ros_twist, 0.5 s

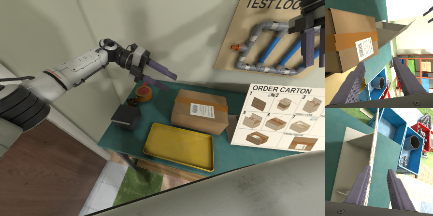R 363 -617 1152, -56 -26 -78, -82 31 49, 36. L 499 -139 1056, -40 -81 -42, -19 -38 91, 60. Base. Head -14 50. Camera 145 -19 1337, 62 -16 -77, -24 -97 0

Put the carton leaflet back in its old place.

finished: true
